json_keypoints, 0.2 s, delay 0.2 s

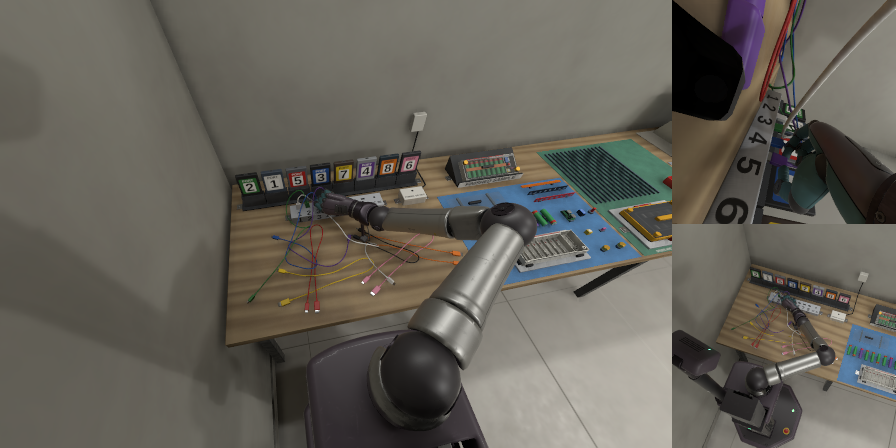R 675 50 63, 94 18 -28, -14 97 17, 3, tips 16 34 106, 19 58 108, 7 46 62, -10 43 55, -22 42 51. Base. Camera 16 138 764, 60 -12 -79, -19 -98 0
{"arm": {"points": [562.1, 27.7, 96.4, 676.9, 38.7, 61.3, 673.8, 60.8, 65.3], "thumb": [16.2, 33.9, 105.9], "index": [18.9, 57.6, 108.0], "middle": [6.7, 45.5, 62.5], "ring": [-9.9, 43.4, 55.4], "little": [-22.3, 42.2, 50.8]}, "base": [0.0, 0.0, 0.000]}

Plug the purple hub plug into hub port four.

{"arm": {"points": [563.8, 25.7, 96.0, 678.4, 38.0, 61.4, 675.6, 57.5, 64.9], "thumb": [19.2, 46.4, 100.0], "index": [21.0, 44.6, 101.1], "middle": [6.7, 45.5, 61.0], "ring": [-10.5, 44.0, 54.2], "little": [-22.3, 42.2, 49.8]}, "base": [-0.1, -0.1, 0.000]}
